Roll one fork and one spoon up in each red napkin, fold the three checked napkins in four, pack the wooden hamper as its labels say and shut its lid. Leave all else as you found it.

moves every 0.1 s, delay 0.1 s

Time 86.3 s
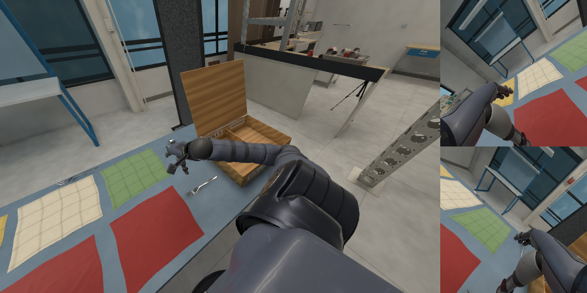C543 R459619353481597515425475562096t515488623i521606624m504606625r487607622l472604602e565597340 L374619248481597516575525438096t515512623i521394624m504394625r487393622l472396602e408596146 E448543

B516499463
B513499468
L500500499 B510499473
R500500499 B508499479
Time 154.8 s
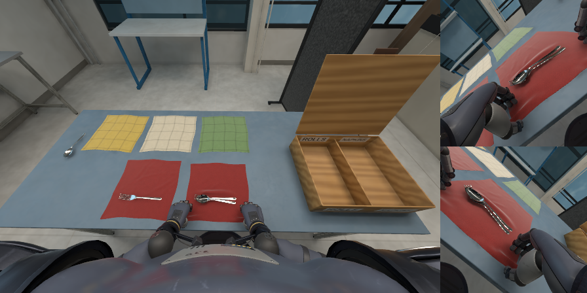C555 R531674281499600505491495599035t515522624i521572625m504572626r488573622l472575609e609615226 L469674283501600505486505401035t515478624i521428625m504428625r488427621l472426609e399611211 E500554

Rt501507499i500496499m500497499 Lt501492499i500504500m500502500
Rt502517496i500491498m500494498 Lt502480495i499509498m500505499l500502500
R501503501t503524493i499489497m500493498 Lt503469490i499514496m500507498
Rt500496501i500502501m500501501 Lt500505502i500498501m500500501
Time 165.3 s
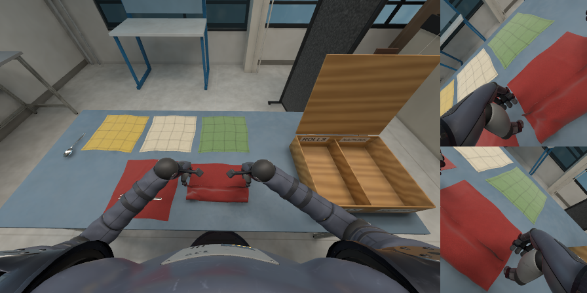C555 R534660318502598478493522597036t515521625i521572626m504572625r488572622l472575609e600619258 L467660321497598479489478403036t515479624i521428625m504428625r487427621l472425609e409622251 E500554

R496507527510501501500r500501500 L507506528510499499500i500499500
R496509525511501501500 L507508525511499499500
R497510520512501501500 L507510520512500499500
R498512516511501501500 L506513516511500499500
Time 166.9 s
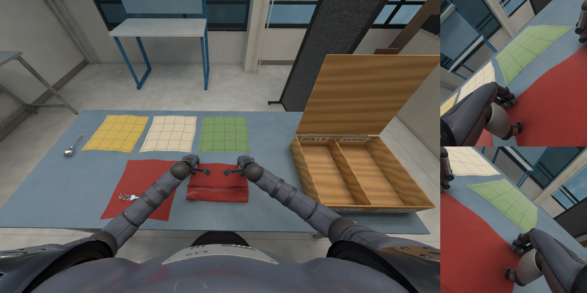C555 R532674338500600503496497600038t514520624i521573625m504573625r488572622l472574609e594622259 L473674341500600503490504401037t514480624i521428625m504428625r487428621l472425609e418626252 E500554

Rt502517496i500492498m500495499r500498500l500498500 Lt502482496i500508499m500505499r500503500l500503500
Rt499489502i500505501m500501501r500503500l500503500 Lt499510502i500497501m500499501r500497500l500497500
R500500499l500504500 Lt499515504i500493502
Rt499485503m500504502 Li500492502
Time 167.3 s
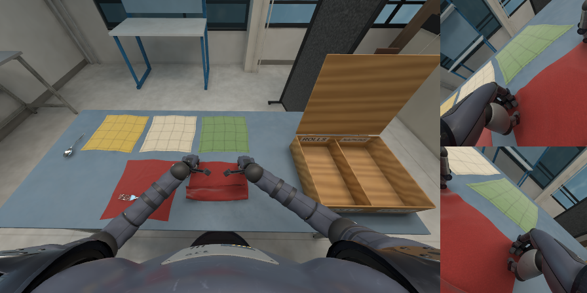C555 R532675338500600504496496600014t516537621i521564624m504568624r488568622l472570609e594622258 L472675340500600504490504401015t516464621i521435624m504432624r487432621l472430609e418626252 E500554

Rt500494502m500501501r500498500l500498500 Lt499505501i500498500r500503500l500503500
Rt500504500i500497500m500498500r500494500l500494500 Lt500497500i500504499m500502500r500506500l500506500
Rt501511498i500493499m500496499 Lt500490498i500507498m500503499
Rt502518495i500490498m500495498 Lt501484496i500509498m501505499r500503500
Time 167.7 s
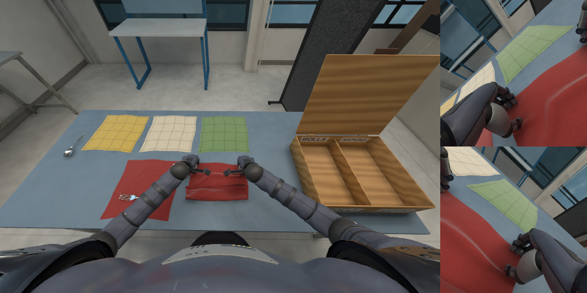C555 R532674338500600504496496600029t515526624i521570625m504571626r488568622l472570609e594622259 L473674340501600504490504401028t515473624i521430625m504430625r487432621l472430609e418626252 E500554

Rt500498501i500498500m500496500r499500500l501500500 Lt501488497i500506499r500502500l501502500
Rt499496501m500499500r500497500l500497500 Lt501490497i500506499m500504499r500502500l501502500
Rt500502500i500498500m500498500 Lt501493498i500505499m500504499r500503500l500503500
Rt501512496i500492498m500496499r500496500l500496500 Lt500498500i500503500m500503500r500503500l500503500
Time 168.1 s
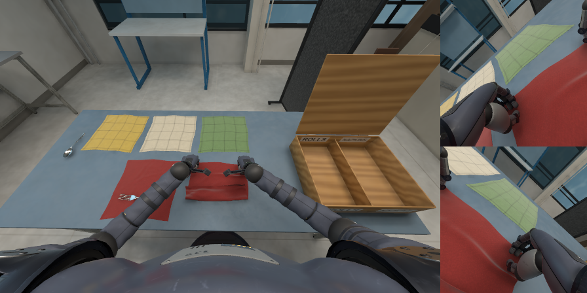C555 R532675338500600504496496600015t516535622i521564625m504566625r487565622l472567609e594622258 L472675340500600504490504401006t516458620i521439623m504435624r487436621l473434609e418626252 E500554

Rt501513496i500492498 Lt498514505i500493503m500497502
Rt501509497i500494498m500496499r500498500l500498500 L500500500t499508503i500497501m500498501r500502500l500502500
Rt500505499i500496499m500497500r500498500l500498500 Lt499508503i500498501m500501501
Rt499488505i500504502m500500501r500499500l500499500 Li500502501m500504501
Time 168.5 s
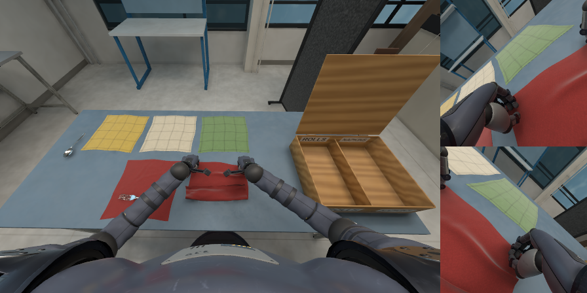C555 R532675338500600504496496600000t516546619i521557623m504562624r487561622l472563609e594622258 L472675340500600504490504401011t515463623i521438625m504435625r487439621l472437609e418626252 E500554

Rt499490504m500502501r500498500l500498500
Rt500501500i500499500m500499500r500498500l500498500 Lt500499500i500501500m500501500r500502500l500502500
Rt500497502i500502501m500501501r500498500 Lt501489497i500505498m500503498r500504500l500504500
Rt500503499i500498499m500499500 Lt501485495i500507497m500504498
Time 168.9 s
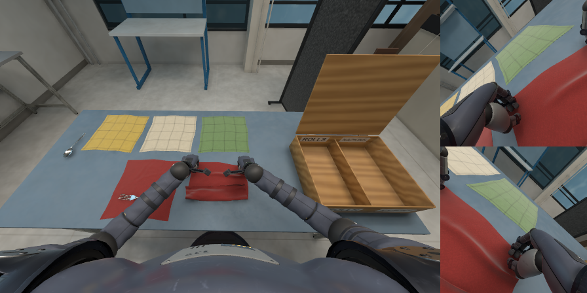C555 R532675338500600504496496600005t516540622i521559624m504561624r487559622l472560609e594622259 L472674340500600504490504401010t515464623i521440625m504439626r487440621l472438609e418626252 E500554

Rt501509497i500495499m500497500r500499500l500499500 Lt501489496i500505498m500503499
Rt501508497i500495499m500497499r500498500l500498500 Lt500496499m500501500
Rt501509496i500495498m500497499 Lt501494498i499504499m500501500
Rt501509496i499494498m500497499 Lt499510504i500498502m500501502r500499500l500499500
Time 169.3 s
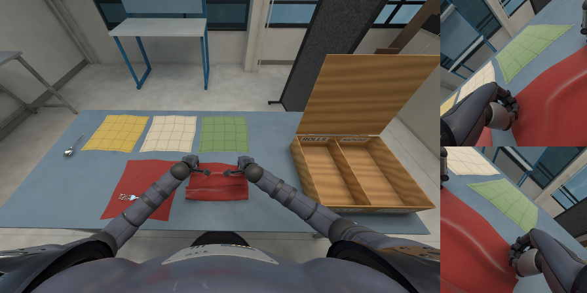C555 R532675338500600504496496600000t516546621i521556624m504558624r487557622l472559609e594622258 L472675340500600504490504401000t516454621i521444624m504442624r488444621l472442609e418626252 E500554

Rt499492503i500503501m500502501r500499500l501499500 Lt500506502i500498501m500499501r500501500l500501500
Rt500498501i500499500m500501501 Lt501496499i500502499m500501500r500502500l500502500
Rt501507497i500494498m500499500l500499500 Lt502487496i500506498m500503499r500503500l500503500
Rt500493502i500501501m500499501r500502500l500502500 Lt501490497
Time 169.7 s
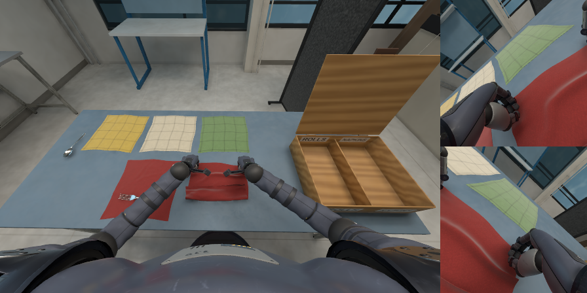C555 R532675338500600504496496600000t515543622i521557624m504558624r487555622l473557609e594622258 L472675340500600504490504401000t515458622i521443624m504443625r488444621l472442609e418626252 E500554

Rt499496503i500500501m500497501r500495500l500495500 Lt501490496i500506498m500502499
Ri500499501m500497501l500495500 Lt501489495i499507497m500503499r500501500l501501500
Rt500500502i500497501m500496501r500494500l500495500
Rt500502501i500496500m500495500r500495500l500495500 Ll500501500
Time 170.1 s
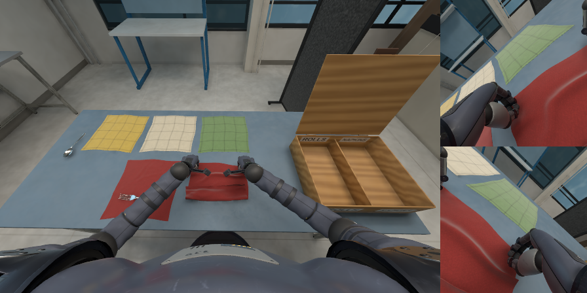C555 R532674338500600504496496600000t515542623i521556625m504556625r487553622l472555609e594622259 L472675340500600504490504401000t515453621i521444624m504445624r488446621l472444609e418626252 E500554

Rt500504501i500495500m500495500 Lt500506503i500500501m500500501r500503500l500503500
Rt500504500i500494499m500494500 Lt500504503i500501501m500502501r500505500l500505500
Rt500504499i500493498 Li500502501m500503501r500505500l500505500
Rt501509497i499494498m500498498 Lt500499501i500504500m500504500r500504500
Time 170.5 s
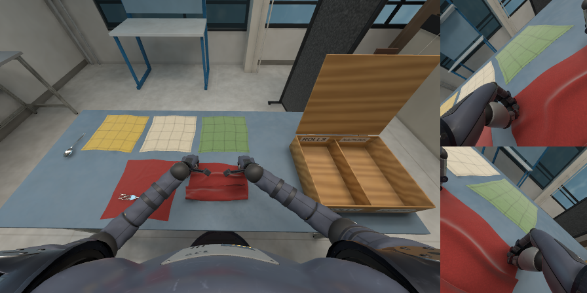C555 R532674338500600504496496600000t515544625i522553626m504550626r487547622l472549609e594622259 L472675340500600504490504401000t515456623i521444625m504446625r487449622l472448609e418626252 E500554

Rt501517494i498491496m500497497 Lt500498501i500505500m500505500
Rt502524491i498488495m501495497 Lt500497500i500506500m500505500
Rt503524491i499487495m501494497 Li500507499
Lt500495499m500502499
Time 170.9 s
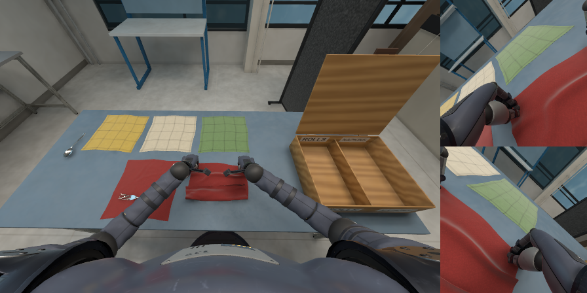C555 R532674338500600504496496600000t514546625i521553626m504549625r487547622l472549609e594622259 L472674341500600504490504401000t515456625i521446627m504450626r487453622l472451609e418626252 E500554

Lt501487496i499508497m500503498
Lt502479493i499511496m501505497
Lt503476490i499514494m501507496
hold
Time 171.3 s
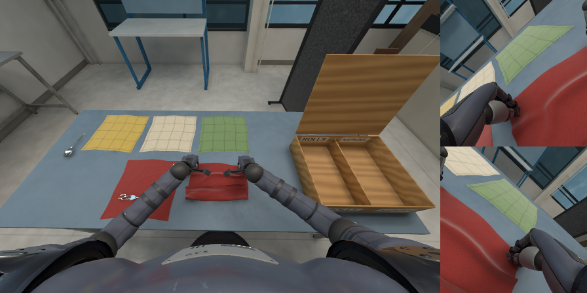C555 R532674338500600504496496600000t515548624i522553626m504549625r487547622l472549609e594622259 L472674340500600504490504401000t514454625i521447626m504451626r487453622l472451609e418626252 E500554

hold
Lm500506497
Li496513495
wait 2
Li498515494
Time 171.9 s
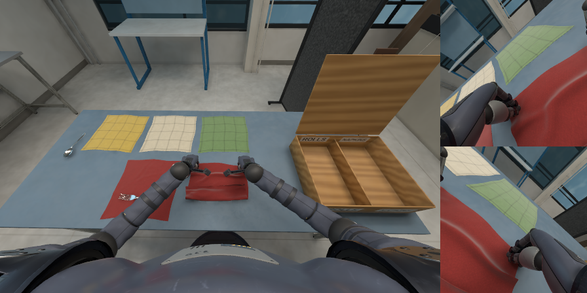C555 R532674338500600504496496600000t515548624i523553626m504549625r487547622l472549609e594622259 L472674340501600504490504401000t514451624i522446627m503451625r487453622l472451609e418626252 E500554

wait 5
R500499499t502517492i498488495m500496497r500501500l500501500 L500499499t503483493i498513495m501504498r500499500l500499500
R500495499t501509496i498492496m500498498r500503500l500503500 L500495499t502492497i499509497m501502499r500497500l500498500
R500491499t500489500i499504499m500508500r500510500l499510501 L500491499t501510500i500497499m500492500r500492500l500489500
R500488498t500494500i499500499m500503500r500505500l500505500 L499488498t501506500i500501499m500497500r500495500l500496500
R500489497t500487500i500506499m500510500r501508499l500508500 L500489497t500513500i500492500m500491500r500492500l500492500
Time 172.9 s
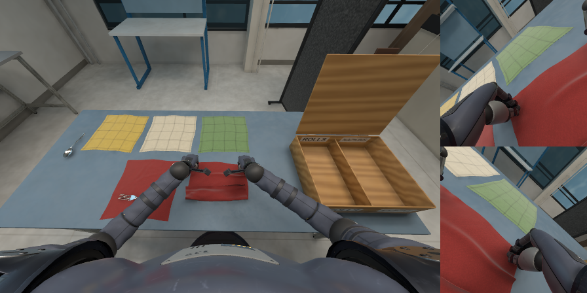C555 R532672337500600504496496600000t515546624i522555626m504551625r487551622l472553610e595621258 L473672340500600504490504401000t515454624i522445627m504450625r487450621l472447609e418626251 E500554

R500491498t500482500i499514500m500514500r501512500l502511500 L500491498t500518501i499486500m500487500r500488500l500487500
R500495499t500478500i499520500m500519500r501516500l500518500 Lt500522500i499480499m500483499r500478500l500480500
Rm500515500r500511500l500513500 Lt500516500m500485500
Rr499511500l500510499 L500500500m500490501l501491500
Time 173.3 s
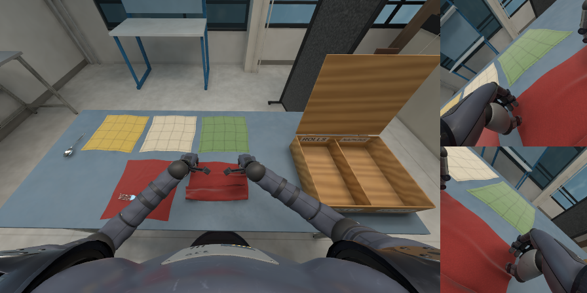C555 R532669337500600504496496600020t515530624i521565625m504564625r488562621l472564610e596621258 L472669339500600504490504401018t515470625i521435626m504438625r487438621l472435609e417625251 E500554

Rl500506499 Li500498500
Lm500498500
Rt500497500i500503500m500503500r500504500l500504500 L500500501t500503500i500498500m500497500r500497500l500497500
R500500502498500500500 L500500504498500500500t500503500i500497500m500496500l500497500
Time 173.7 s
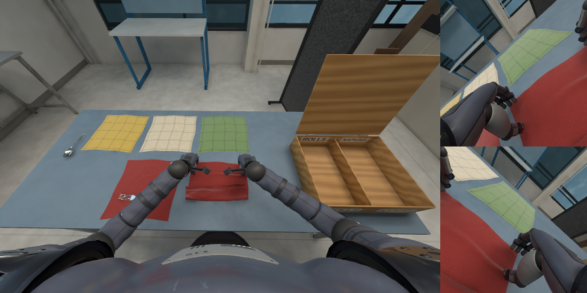C555 R532669337500600504496496600043t515518624i521576625m504575625r487575622l472577609e596621258 L472669339500600504490504401042t515482624i521424625m504425626r487424622l473422610e417625251 E500554

R500501504497501500500t500496500i500504500m500505500r500505500l501504500 L499501507496500500500t500504500i500496500m500496500r500496500l500496500
R501502506496501500500t500496500i500504500r500504500l500504500 L499503508495499501500t500504500i500496500m500496500r500496500l500496500
R501504505495501500500m500503500r500503500l500503500 L499504507495499501500t500504500
R501506503496501500500 L499506504496499500500
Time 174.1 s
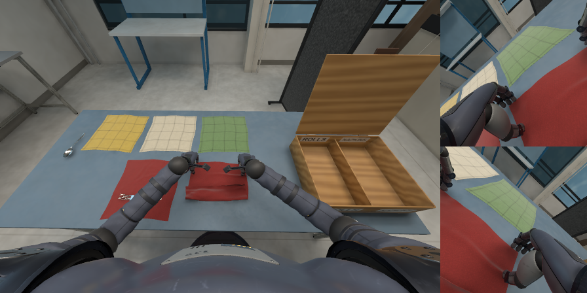C555 R532669338500600500497500600052t514514624i521580625m504580625r487581622l473583609e595621260 L472669341500600499491499400051t515486624i521420625m504420626r487419622l473417610e418625255 E500554

R500508501497501500500 L499508502
R499510500 L500510500499500500500
R500511499t501501500r500498500l500498500 L500510499t500498500m500501500r500502500l500503500e500499501
R501507498t501508500i500496500m500499500 L500507499t501492499i500504500m500502499e498499500
